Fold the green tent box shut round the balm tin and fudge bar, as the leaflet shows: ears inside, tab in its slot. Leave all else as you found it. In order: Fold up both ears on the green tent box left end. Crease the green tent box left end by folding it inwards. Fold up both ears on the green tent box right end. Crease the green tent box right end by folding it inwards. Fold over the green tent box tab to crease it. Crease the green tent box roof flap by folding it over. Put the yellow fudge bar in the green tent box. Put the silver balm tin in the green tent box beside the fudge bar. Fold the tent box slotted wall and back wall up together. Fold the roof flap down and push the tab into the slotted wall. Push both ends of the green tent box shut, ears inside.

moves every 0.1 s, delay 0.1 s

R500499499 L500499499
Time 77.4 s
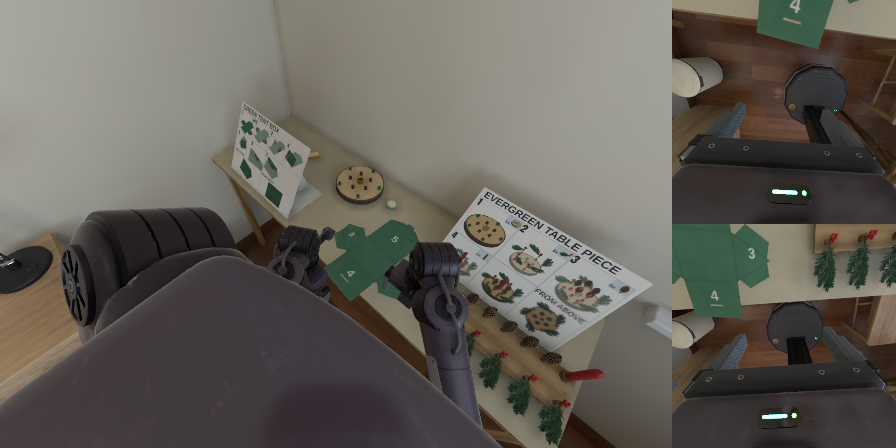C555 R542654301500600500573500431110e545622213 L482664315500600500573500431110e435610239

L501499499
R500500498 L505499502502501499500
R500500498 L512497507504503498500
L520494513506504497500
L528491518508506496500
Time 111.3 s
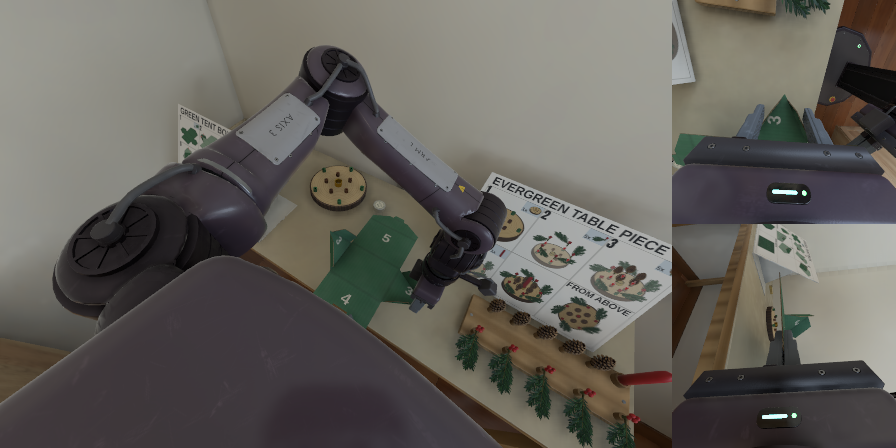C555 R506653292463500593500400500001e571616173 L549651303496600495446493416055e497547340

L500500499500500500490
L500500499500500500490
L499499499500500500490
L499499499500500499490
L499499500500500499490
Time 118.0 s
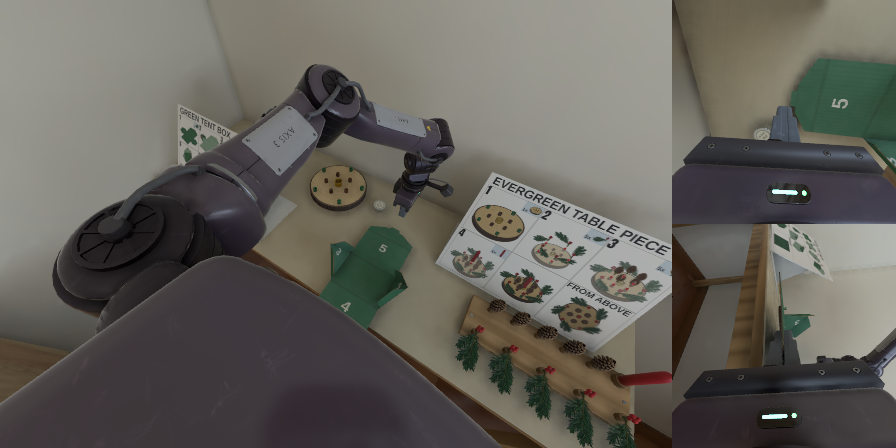C555 R507669293462500592500400500001e565619178 L552663372500600499445499417000e494553341

L500532500
L499524498
L499517496
L499509497
hold
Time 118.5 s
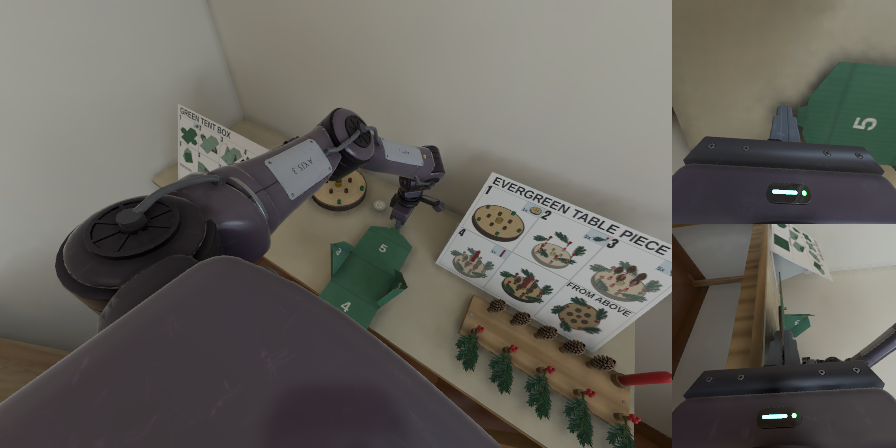C555 R507669293462500592500400500001e565619178 L552678373500600500445500417000e500566335

hold
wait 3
L498498499
hold
hold
hold
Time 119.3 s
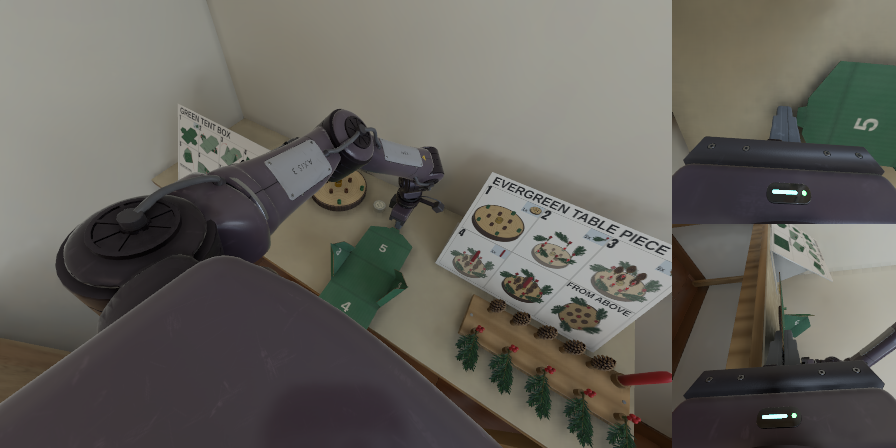C555 R507669293462500592500400500001e565619178 L552678373500600500445500417000e500567335

R500500499 L497499497
R500501499 L494499495
L494498495
R499501500 L496498495
R499506499 L497498496
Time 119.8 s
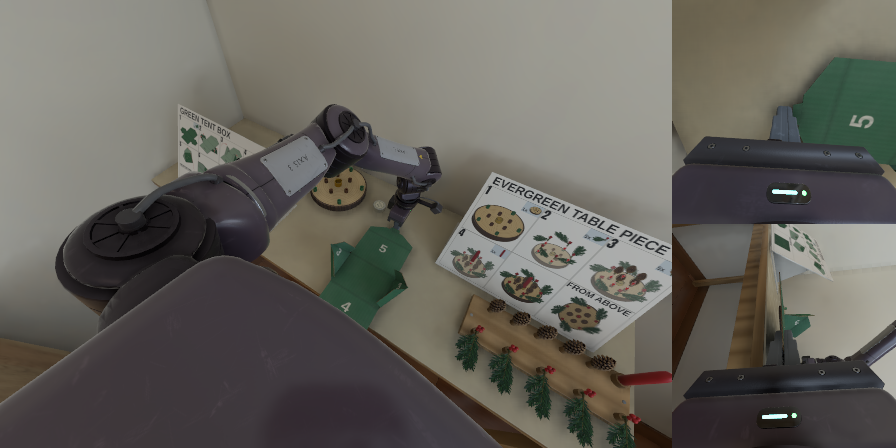C555 R507670293462500592500400500001e565619178 L550678372500600500445500417000e498566337

R500511499 L498498497
R501513500 L498498497
R501512500 L498498496500500500500
R501511501 L497498494
R501509501 L496498493
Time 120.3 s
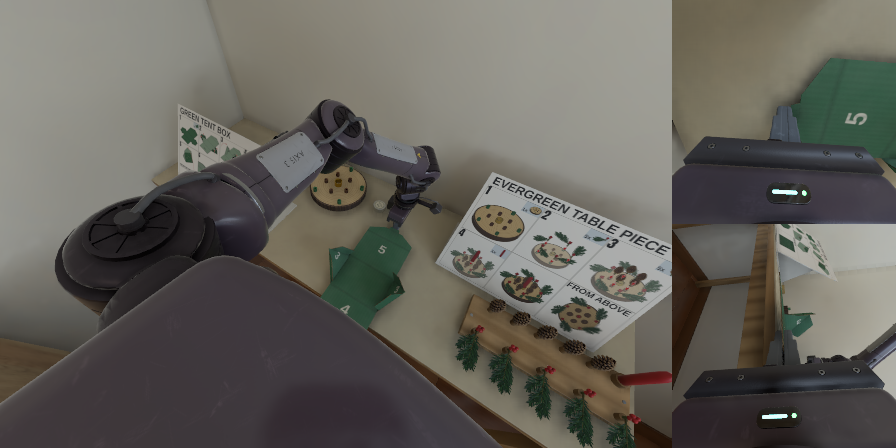C555 R506675292462500592500400500001e563620180 L550677371500600501445501416000e496564338

R501505502 L495499491
L494500490
L494501488
L493503487
L494503489
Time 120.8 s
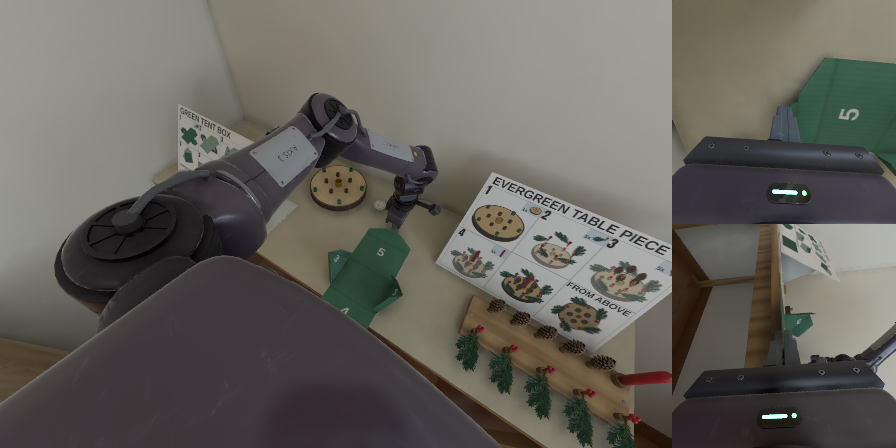C555 R506678292462500592500400500001e561621181 L548676369501600501445502416000e493563340

L496502494
L497501496
hold
hold
hold
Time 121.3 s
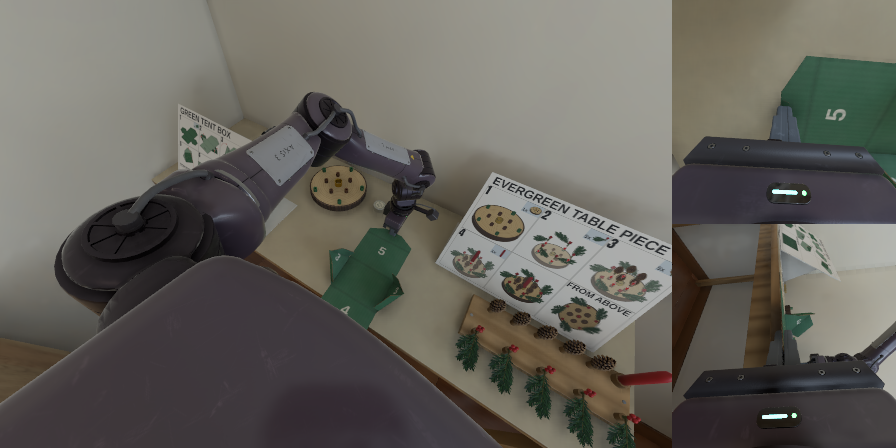C555 R507678293462500592500400500001e561621182 L546678366500600500445500417000e491563341

L500499500
hold
L502498503
R500499499 L505497507
R500493499 L506498508
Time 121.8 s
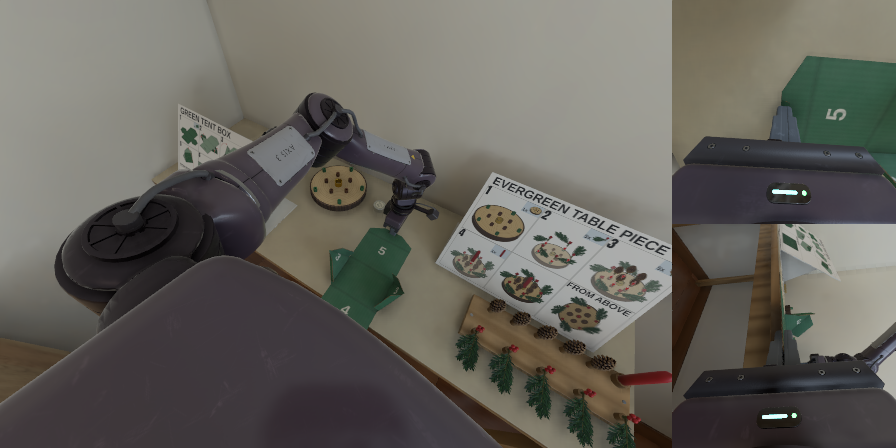C555 R507678293462500592500400500001e561621182 L547677367500600500445500417000e492563340

R500487499 L505499506
R499482499 L502499504
R499481498 L501500500
R499488499
R500496499
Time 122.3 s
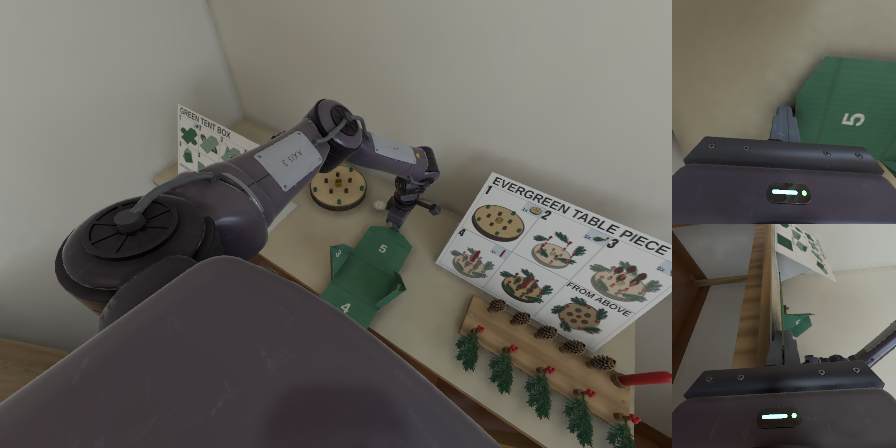C555 R507671293462500592500400500001e564620178 L549677370500600500445500417000e495565338

R500499499
hold
L499499499
hold
R499501499 L498499497
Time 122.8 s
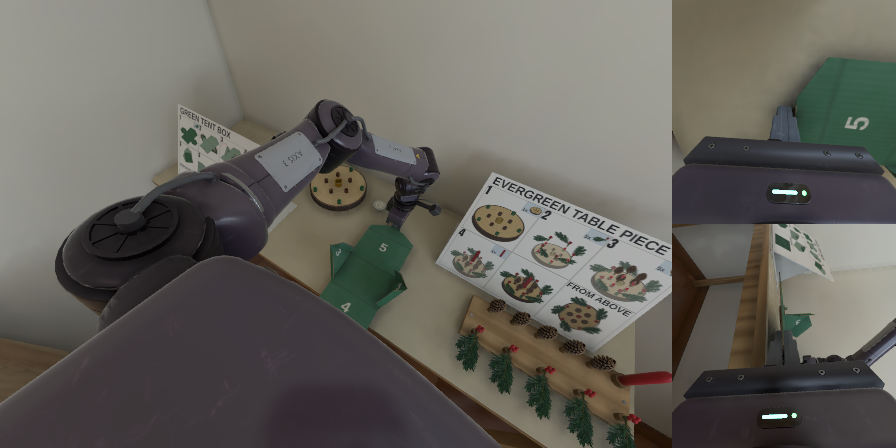C555 R507670293462500592500400500001e565619178 L549677370500600500445500417000e495565338

R500503499 L498498495
R500508499 L498495495
R500512499 L498492495
R500513500 L496488494
R500511501 L495485493
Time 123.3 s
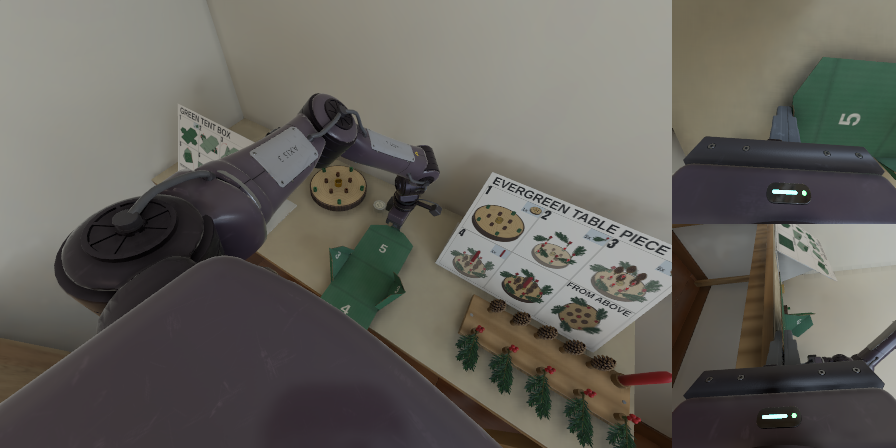C555 R507675292462500592500400500001e563620179 L548675369500600501445501417000e493563340

R500508501 L493482489
R501504501 L491480486
R501501502 L489480483
L487481480
L486480478
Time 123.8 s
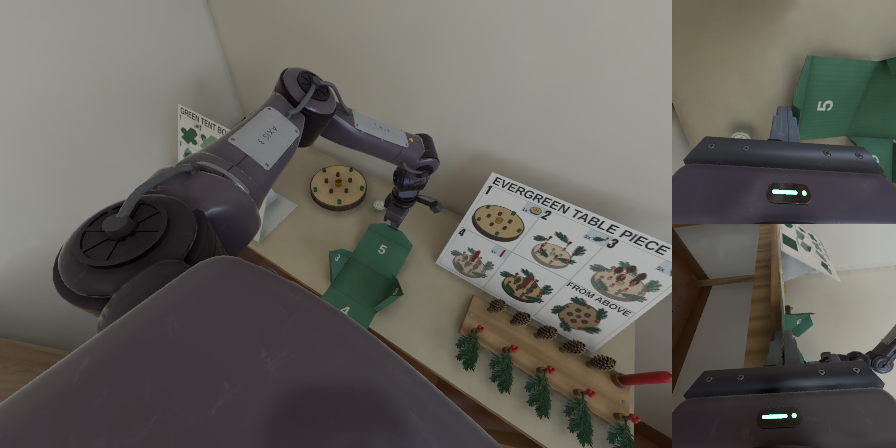C555 R506678293462500593500400500001e561621181 L544665363500600501445501416000e485556344

R501500500 L485480477
L486481479
L488483481
L487484479e487488502
L485484477
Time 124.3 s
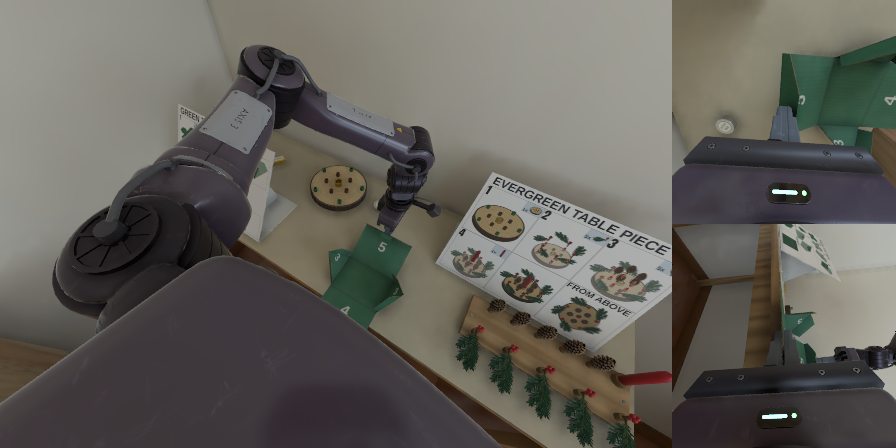C555 R507678293462500592500400500001e561621181 L537655352500600501445501417000e474549347

L485486476
L485489476
L486493479
L488496482
L491498486
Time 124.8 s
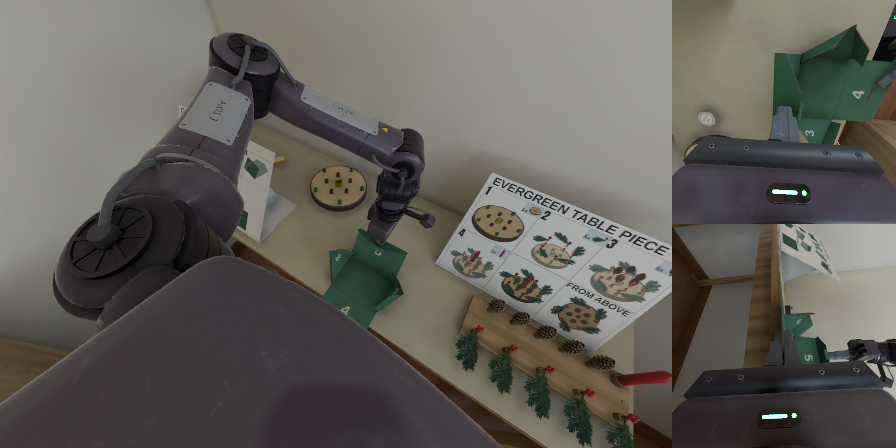C555 R507678293462500592500400500001e561621182 L530649340500600500445501417000e465546348

L495498491
L502492501
L508484511
L512480516
L513479516
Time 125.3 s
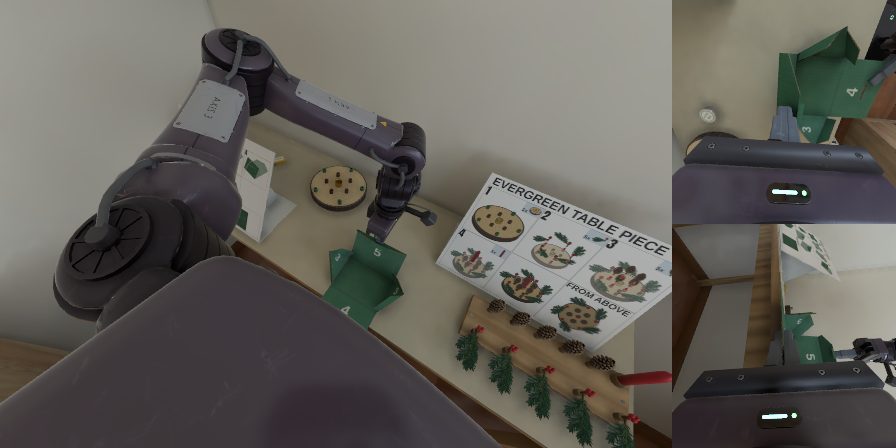C555 R507678293462500592500400500001e561621182 L530645341500600500445500417000e464544348

L513480514
L511482512
L506490507e505493499
hold
R500500499
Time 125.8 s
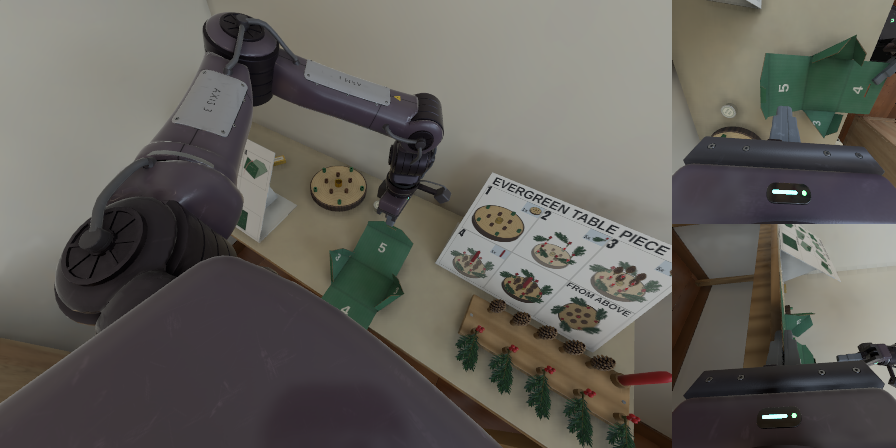C555 R507678293462500592500400499001e561621182 L535636347500600500445500417000e466540347

hold
hold
hold
hold
L500500499
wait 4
R501500498 B500501500
hold
R502500497 L500499499 B500503500
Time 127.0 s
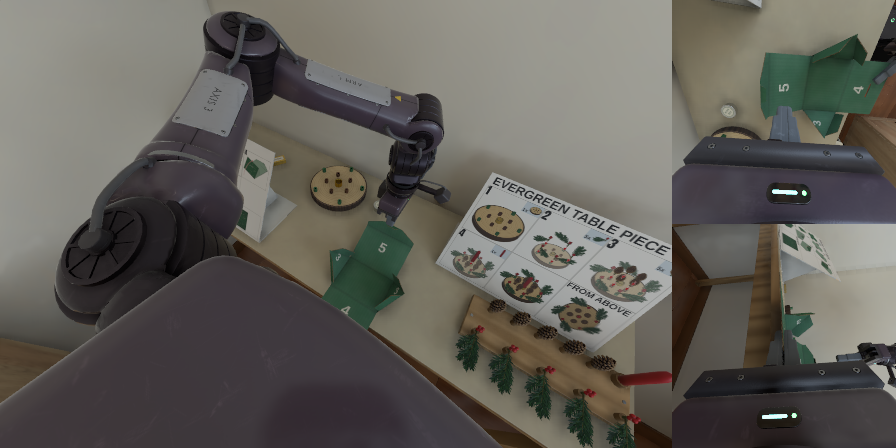C555 R507678293462500592500400500001e561621182 L535637347500600500445500417000e467540347

R503500496 B500504500
R503500496 B500505500
R503500496 B500505500
R503500495 B500506500
R504500495 B501506500
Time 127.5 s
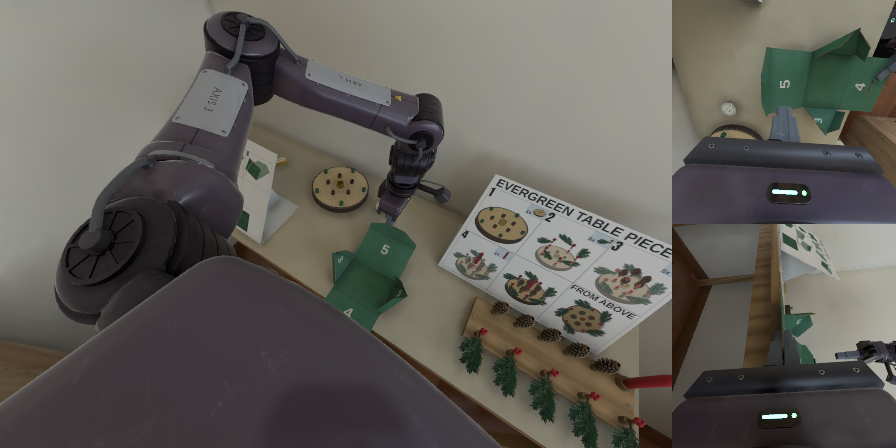C555 R509678291462499592500400499001e563621180 L535637347500600500445500417000e467540347

R504500494 B501507500
R505500493 B500508500
R506500493 B500509500
R506500492 B500510500
R507500492 B501511500
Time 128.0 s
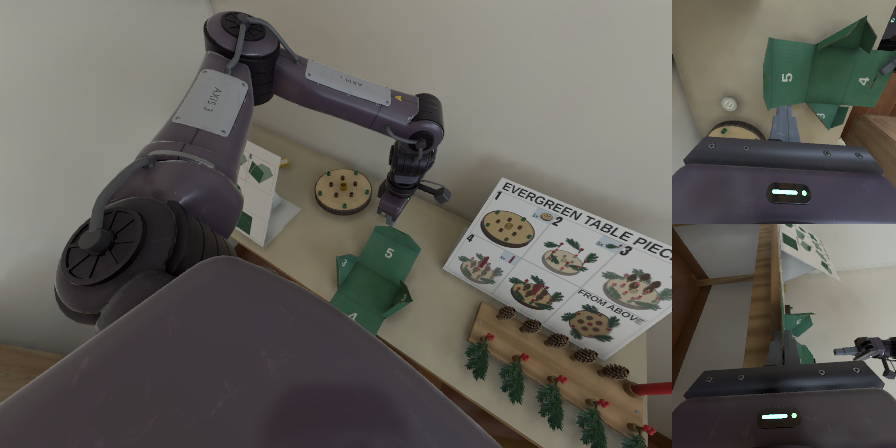C555 R512678288462499592500400499001e565620178 L535637347500600500445500417000e467540347

R507500491 B501511500
R507500491 B500512500
R508500491 B500512500
R508500490 B501513500
R508500490 B501513500
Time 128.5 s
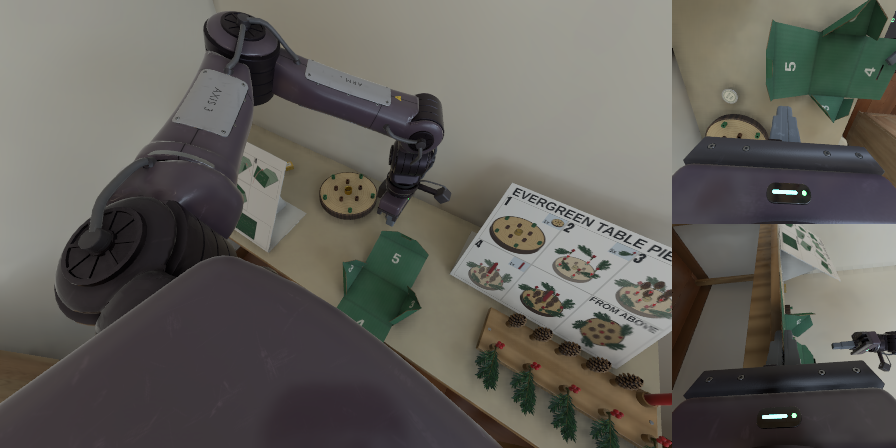C555 R517678283462499593500400499001e568618174 L535637347500600500445500417000e467540347

R509500490 B500514500
R509500489 B500514500
R509500488 B501515500
R509500488 B501515500
R510500489 B501516500
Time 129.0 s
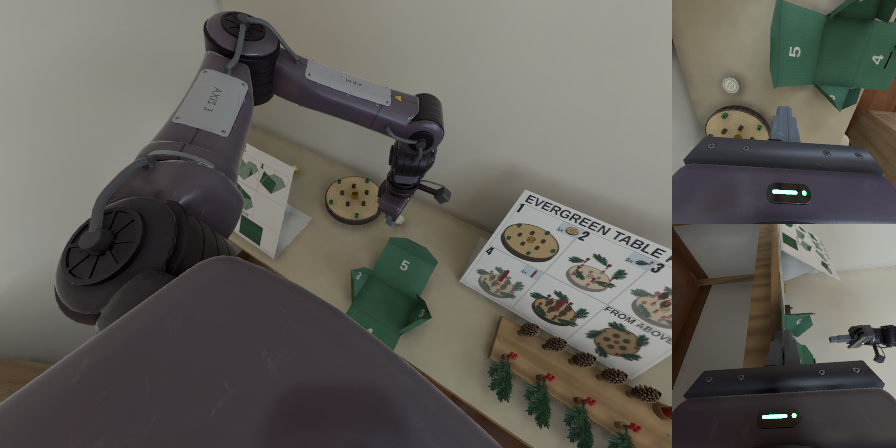C555 R522678278462499593500400499001e571615170 L535637348500600500445500417000e467540347

R510500488 B501516500
R510500488 B500516500
R511500488 B500516500
R510500488 B501517500
R510500487 B501517500
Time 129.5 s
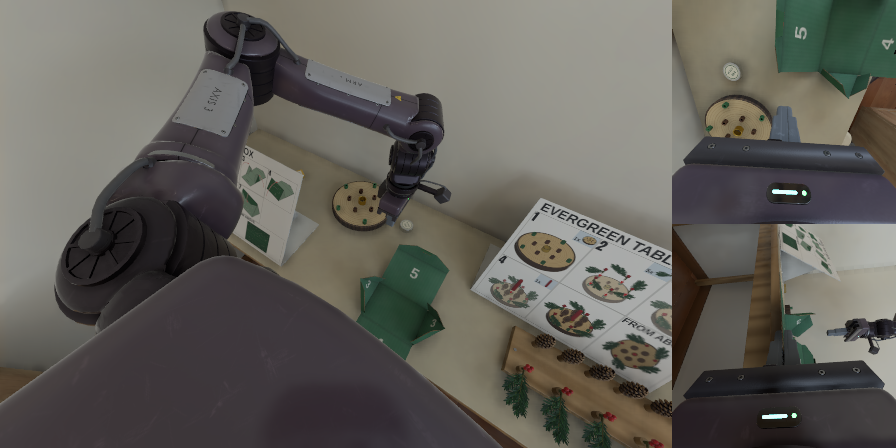C555 R528678272462499593500400499001e574612166 L535637348500600500445500417000e467540347

R511500488 B501517500
R511500488 B501517500
R511500488 B501517500
R511500488 B500517500
R510500488 B500517500
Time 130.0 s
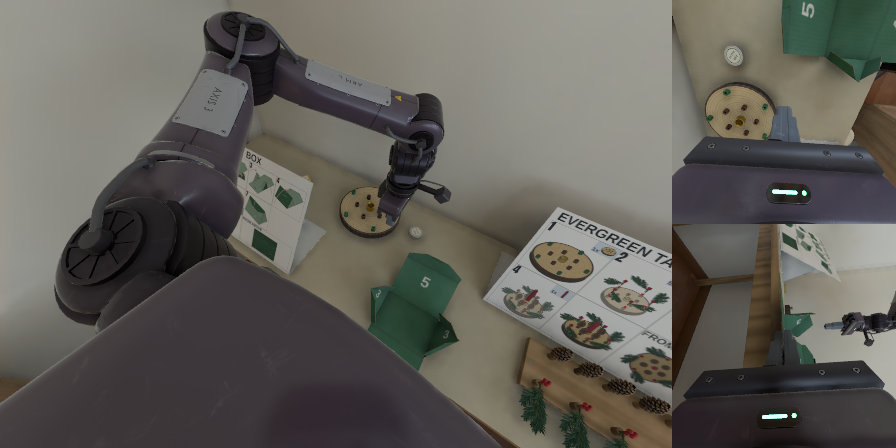C555 R535678265462499592500400499001e576609162 L535637348500600500445500417000e467540347

R510500487 B501517500
R510500487 B501517500
R510500488 B501516500
R510500489 B501516500
R510500489 B500516501
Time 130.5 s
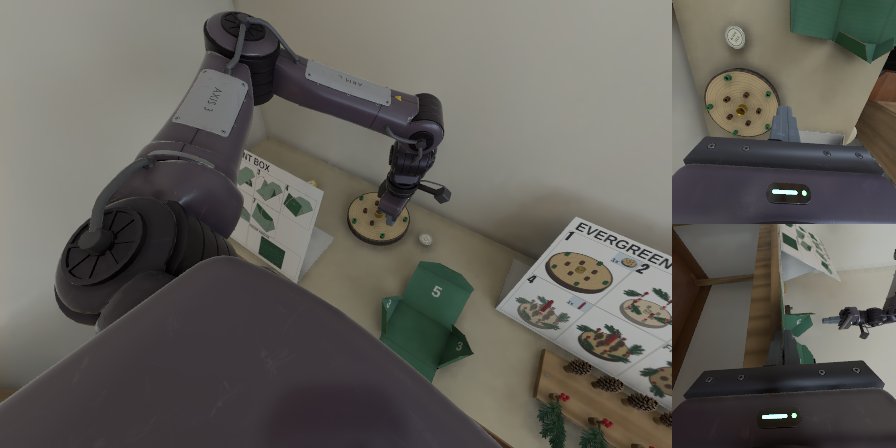C555 R541678258462499593500400499001e579606158 L535637348500600500445500417000e467540347

R510500488 B500516501
R509500488 B501515500
R508500489 B501515499
R509500490 B500514500
R509500490 B500514500
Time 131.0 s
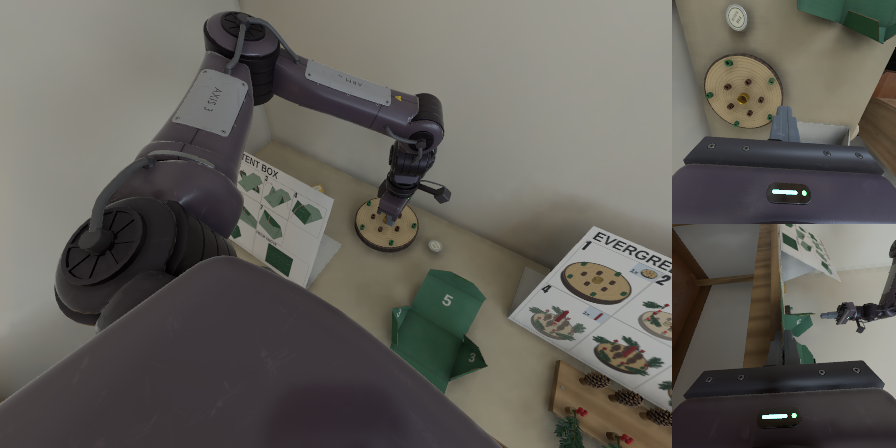C555 R546678252462499593500400499001e580603156 L535637348500600500445500417000e467540347

R508500490 B501513500
R508500491 B501513500
R508500491 B501512500
R507500491 B500512500
R507500492 B500511500
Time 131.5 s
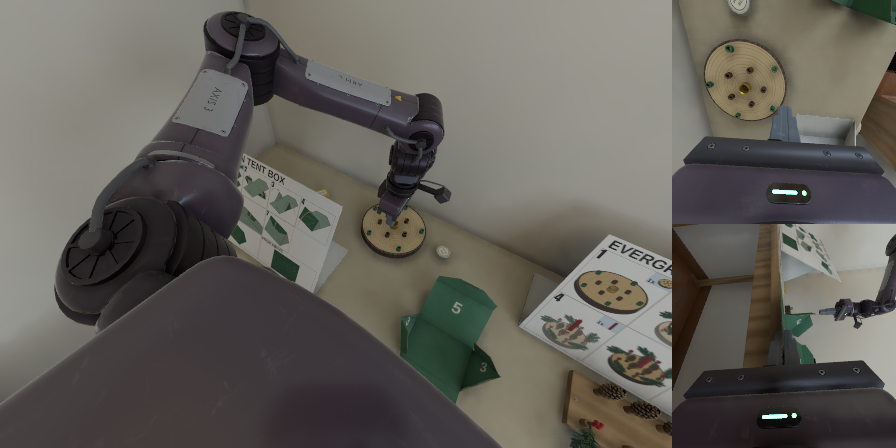C555 R551678247462500592500400500001e581600154 L535637348500600500445500417000e467540347

R506500492 B500510500
R505500493 B501510500
R505500493 B501509500
R505500494 B500508500
R504500495 B500507500
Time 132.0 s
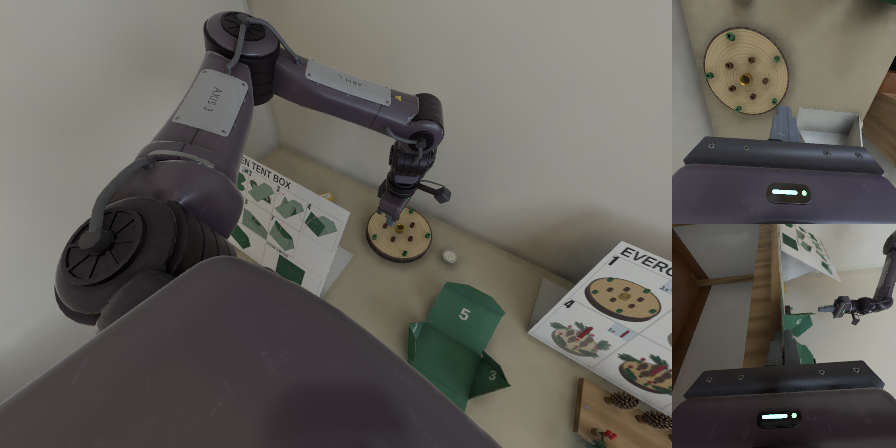C555 R555678243462500592500400499001e581599153 L535637348500600500445500417000e467540347

R503500495 B500507500
R503500496 B500506500
R503500496 B500505500
R502500497 B501504500
R501500497 B501503500
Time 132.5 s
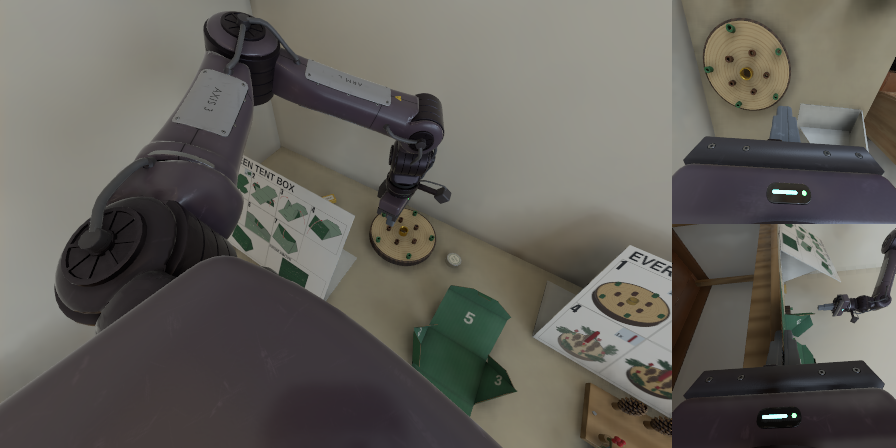C555 R557678241462500592500400500001e581598152 L535637348500600500445500417000e467540347

R501500498 B500503500
R501500499
hold
hold
hold
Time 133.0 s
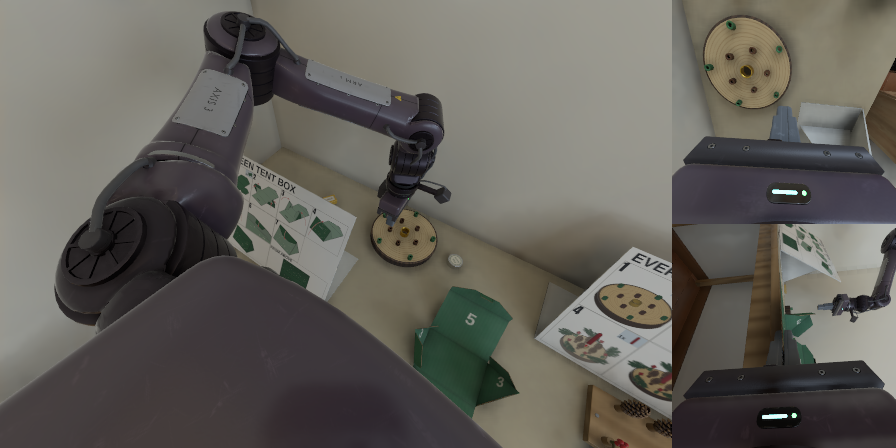C555 R558678241462500592500400500001e581598152 L535637348500600500445500417000e467540347

R500500499500500500500 L494502516500496500540
L489504533500491500540
R499500500 L484505542500487500540
L481506546500485500540
L477507545500484500540
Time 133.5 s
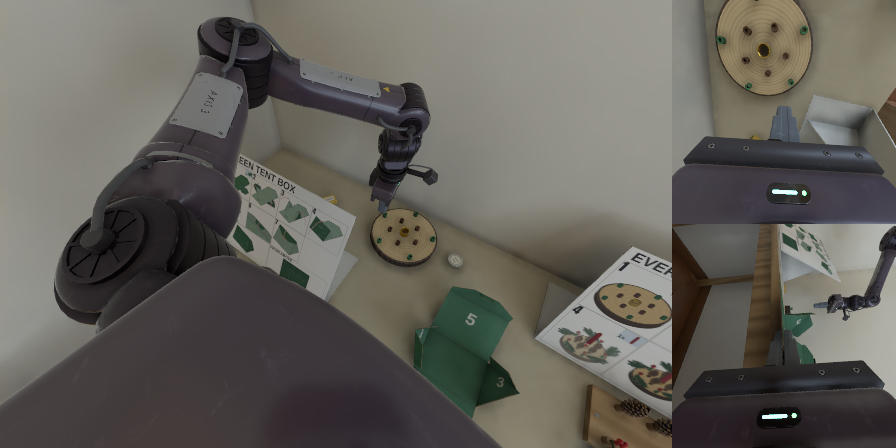C555 R558678241462499592500400499001e581598152 L530639362500600500458500409000e464541348

L473507541500483500540e491504500
L470508534501482500536e488503500
L470507529501482499500
L468508526500482500500
L467508525500481500500
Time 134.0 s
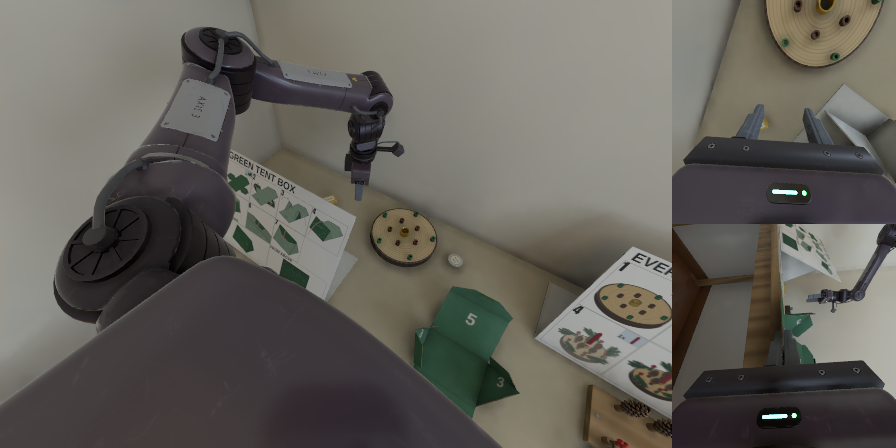C555 R558678241462499593500400499001e581598152 L515643382500600500491500400056e457544348

L468508524501482500500
L469508524501482500500
L470510524500482500500
L471515522500483500500
L480523515500486500500
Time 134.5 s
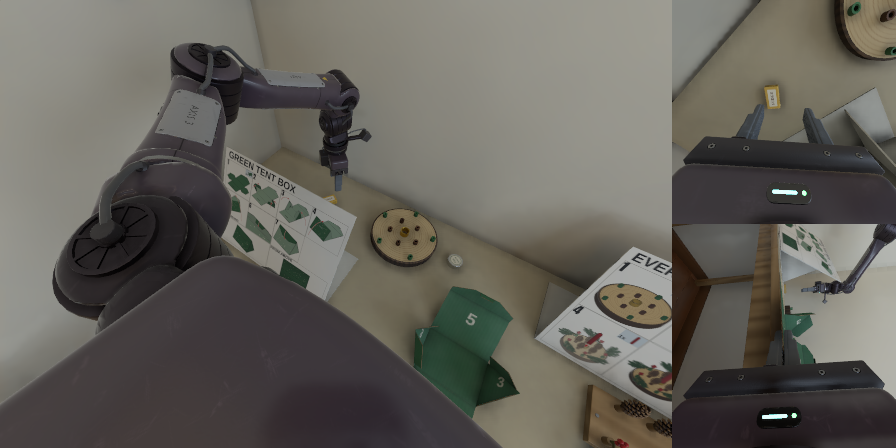C555 R558678241462499593500400499001e581598152 L498649396500600500526500403056e451548347

L488527508500490500500e510513501
L495517503501495500500e508506502
L499504500501498500500
hold
hold
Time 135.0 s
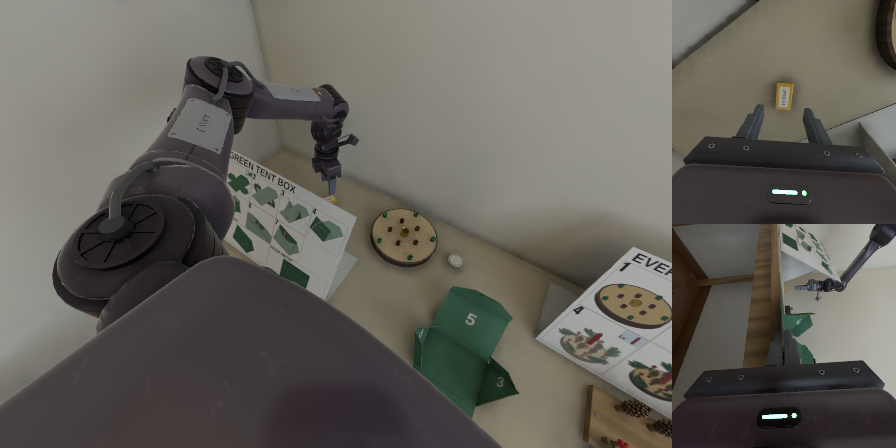C555 R558678240462499593500400499001e581598152 L493658400500600500538500408056e453553347

hold
hold
L499512499
L499524498
L499530498
L499529499
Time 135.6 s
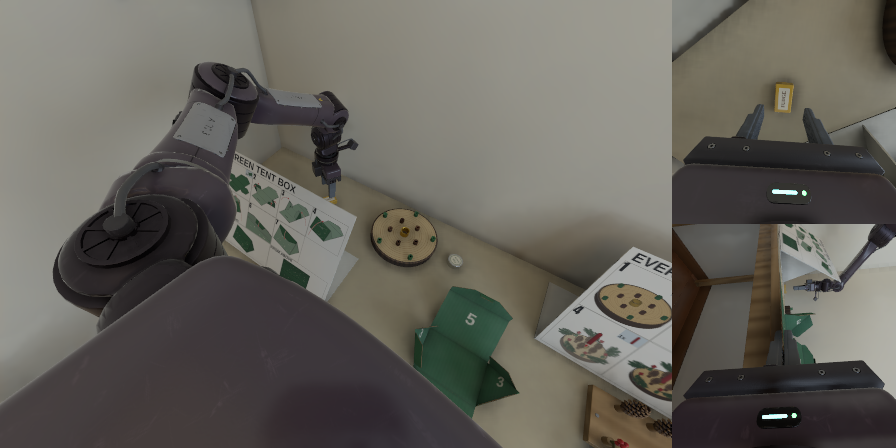C555 R558678241462499592500400499001e581598152 L493663400500600500538500408056e455556347

L499524498
L500518498
L500514499
L500511499
L499506499
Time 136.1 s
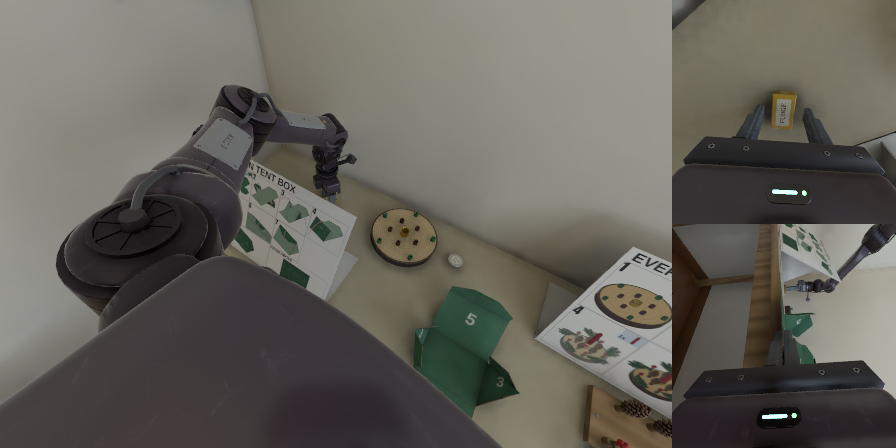C555 R558678240462499592500400499001e581598152 L493676399500600500538500407056e460564347

hold
hold
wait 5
L499498499500500500472
hold
L500499499
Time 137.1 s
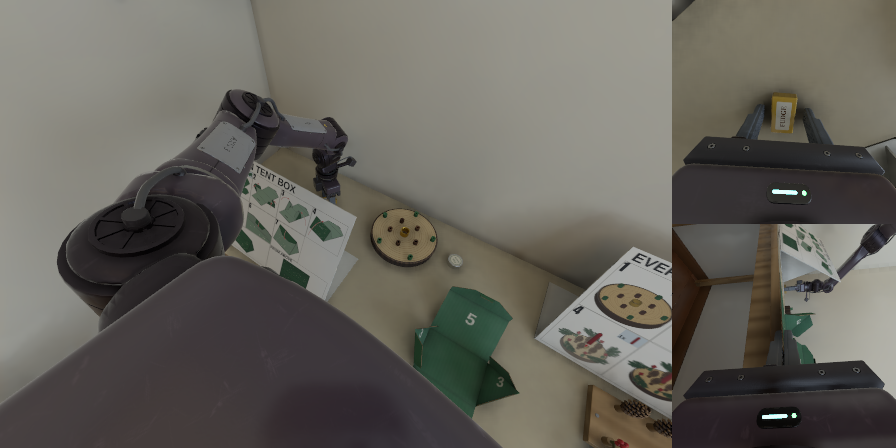C555 R558678241462499592500400499001e581598152 L492678400500600500538500408056e460565346

hold
hold
hold
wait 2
L499484499500503500500
L499469499500506500500
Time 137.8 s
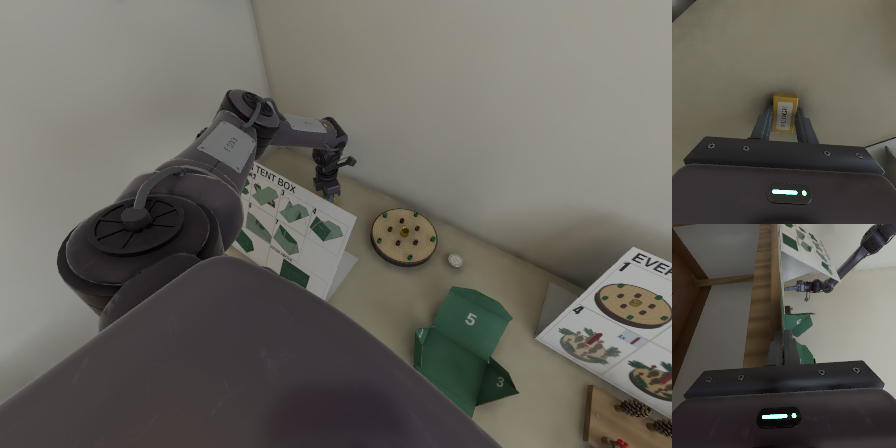C555 R558678241462499592500400499001e581598152 L493678400500600500538500408031e461565346

L500459499500507500500
L500456498500508500500e488472502
L503455497500509500500e489475500
L507457494500511500500e491479500
L512466490500514500500
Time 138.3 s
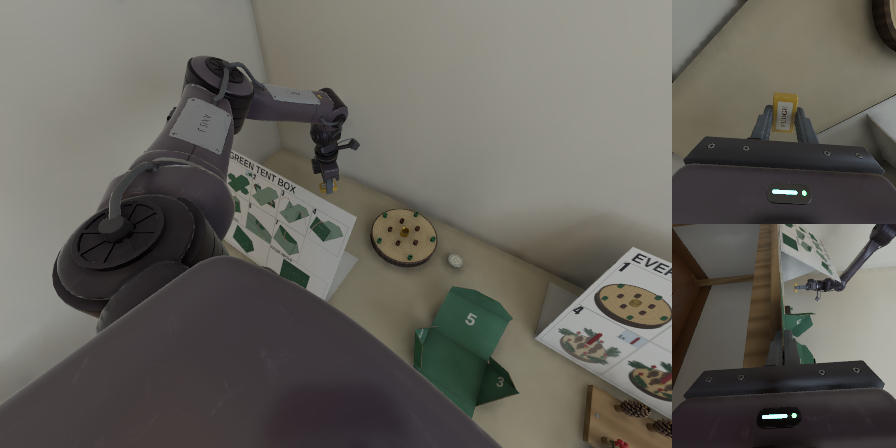C555 R558678241462499592500400499001e581598152 L493657399500600500525500403031e452552347

L516476487500516500500
L520485485500517500500
L523490484500516500500
L524493483500516500500
L522494483500516500500
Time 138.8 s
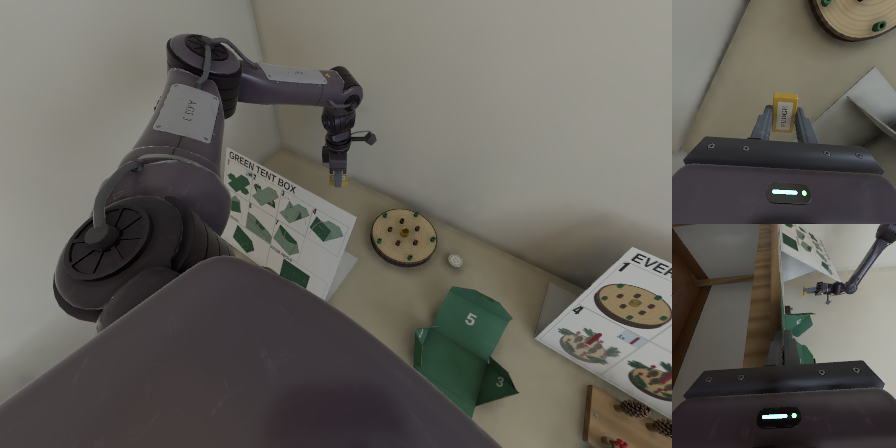C555 R558678241462499592500400499001e581598152 L503645393500600500495500400031e451546347

L519495484500514500500
L515496487500511500500
L509498493500507500500
hold
L499499499
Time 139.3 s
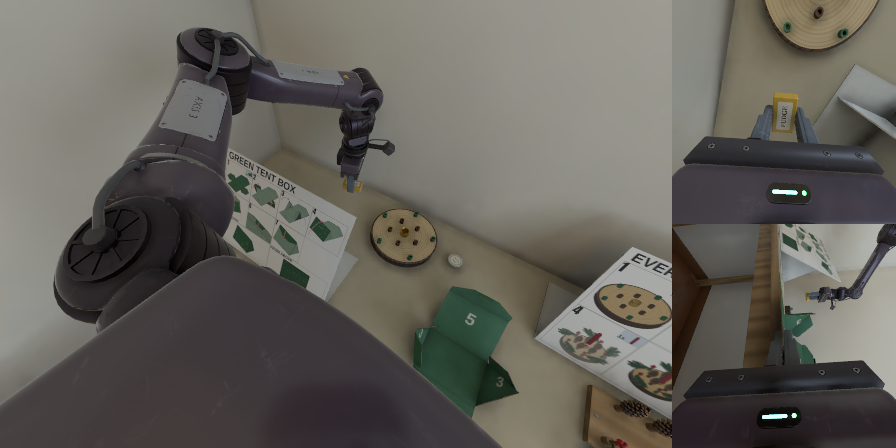C555 R558678241462499592500400499001e581598152 L512643386500600500472500404031e455544348

hold
hold
R499500500
B500499500
R498500501 B500498500
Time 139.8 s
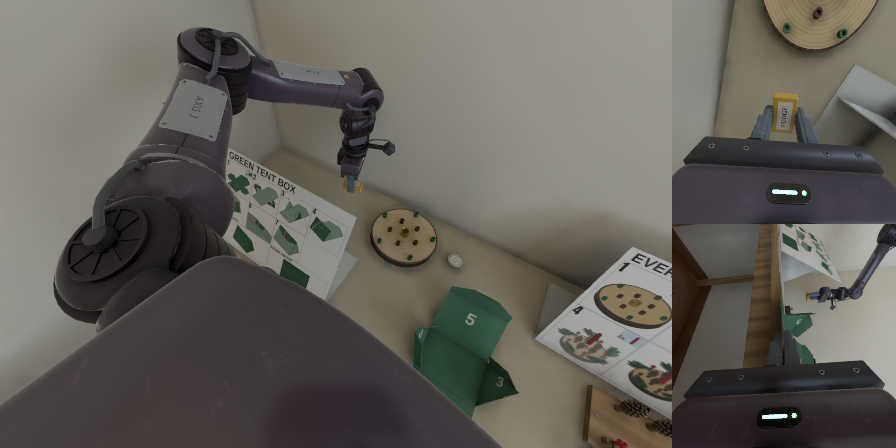C555 R558678241462499592500400499001e581598152 L512643386500600500472500404031e455544348

R497500502 B500497500
R497500502 B500496500
R496500503 B500495500
R496500503 B499494500
R496500504 B499494500
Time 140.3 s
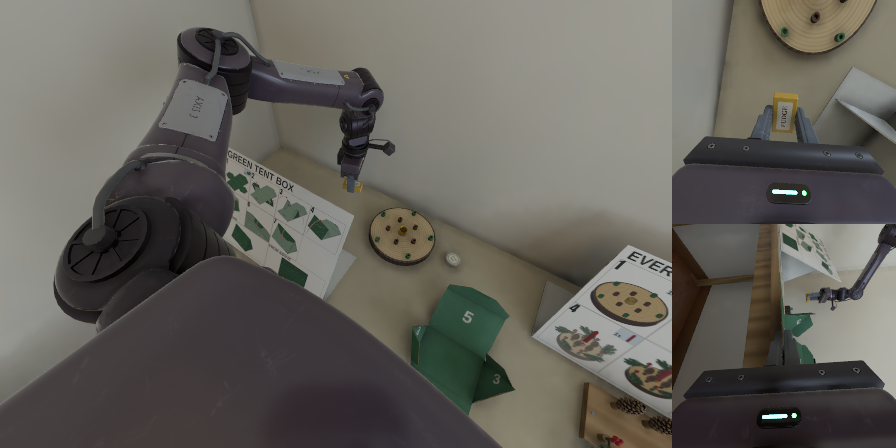C555 R556678242462499593500400499001e581599153 L512643386500600500472500404031e455544348

R495500504 B500493500
R494500505 B500492500
R494500506 B500491500
R494500506 B499491500
R493500506 B499490499
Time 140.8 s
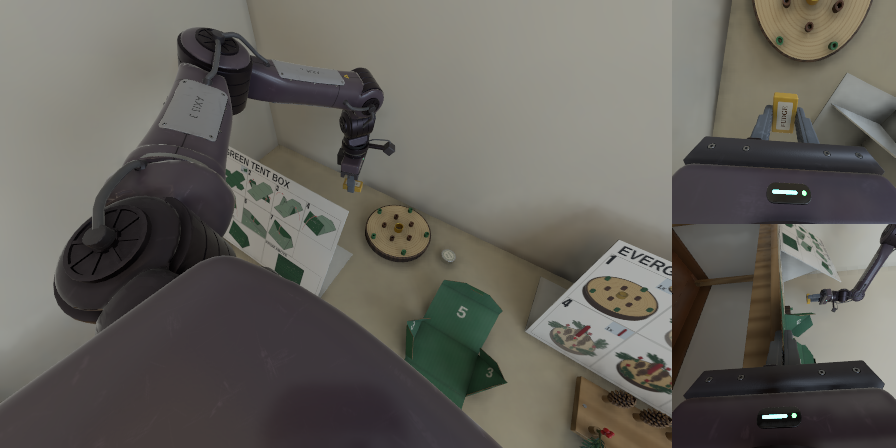C555 R553678245462500592500400499001e580600154 L512643386500600500472500404031e455544348

R492500507 B499489499
R492500507 B500489500
R492500507 B500488500
R491500508 B499487500
R491500509 B499487500
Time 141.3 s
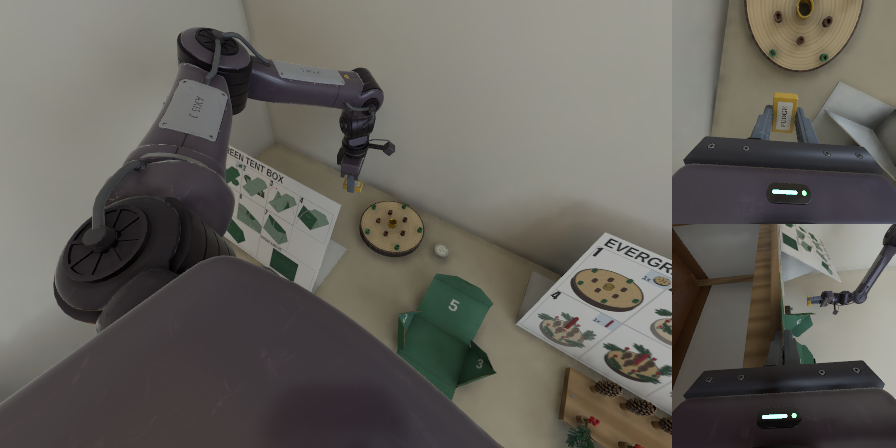C555 R549678250462500592500400499001e580601155 L512643386500600500472500404031e455544348

R491500508 B499487500
R490500509 B500486500
R489500510 B499485500
R489500510 B499485500
R489500510 B499484499
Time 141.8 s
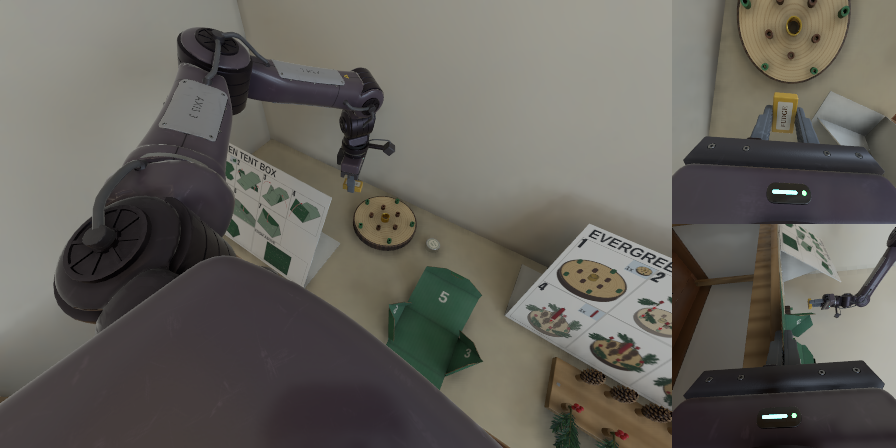C555 R544678256462500592500400499001e578604158 L512643386500600500472500404031e455544348

R489500510 B500484499
R489500510 B499484500
R489500511 B499484500
R489500511 B499483500
R488500511 B499483500
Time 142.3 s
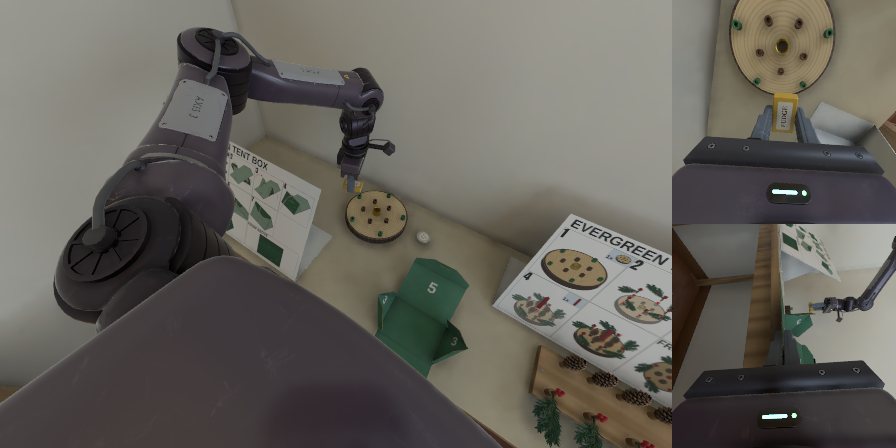C555 R537678262462500592500400499001e576607161 L512643386500600500472500404031e455544348

R489500511 B499483500
R488500511 B499483499
R488500511 B499483499
R488500511 B499483500
R489500511 B500483500
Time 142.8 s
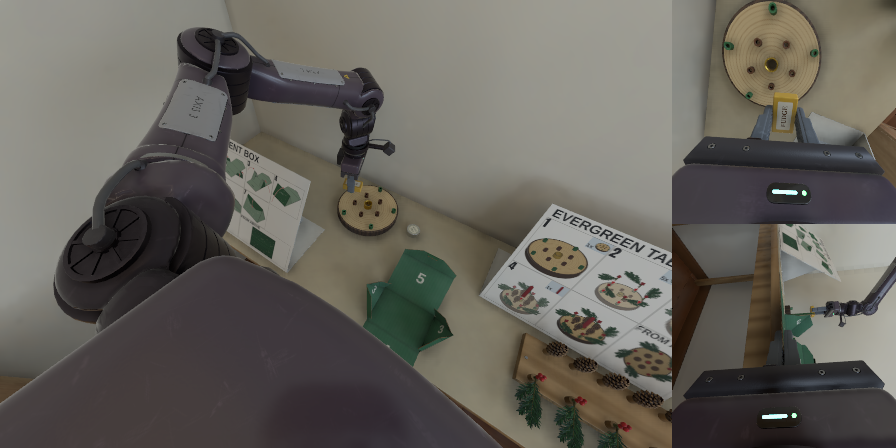C555 R531678269462499592500400499001e574610165 L512643386500600500472500404031e455544348

R489500511 B500484500
R489500511 B499484500
R489500511 B499483500
R488500511 B499483500
R489500510 B499484499
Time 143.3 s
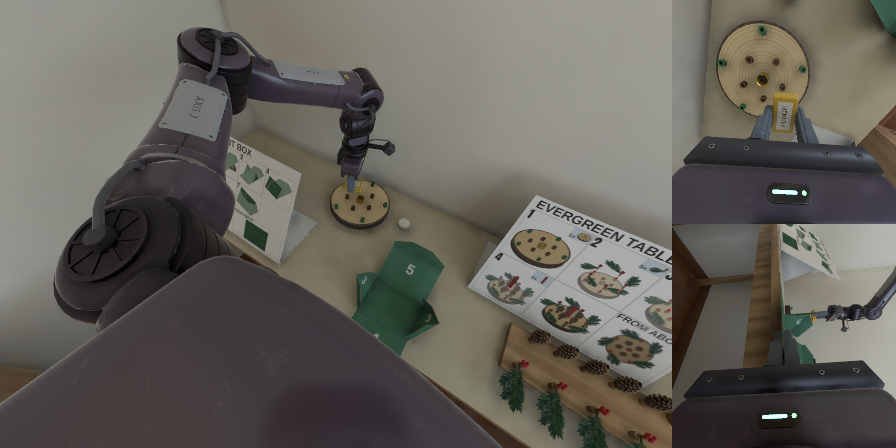C555 R525678276462499592500400499001e571614169 L512643386500600500472500404031e455544348

R489500510 B499485499
R490500509 B499485500
R490500510 B499485500
R490500509 B500485500
R490500509 B500486500
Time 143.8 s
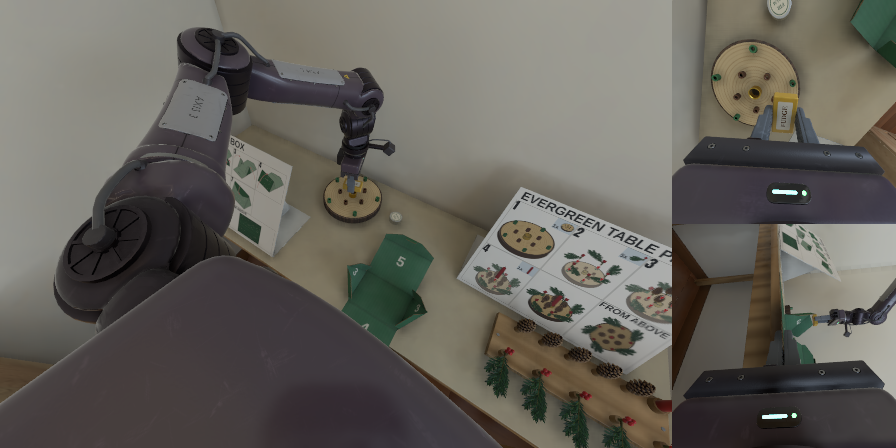C555 R519678282462499592500400499001e568617173 L512643386500600500472500404031e455544348

R491500509 B499486500
R491500509 B499487500
R492500508 B499488500
R492500507 B499488500
R492500507 B500488499
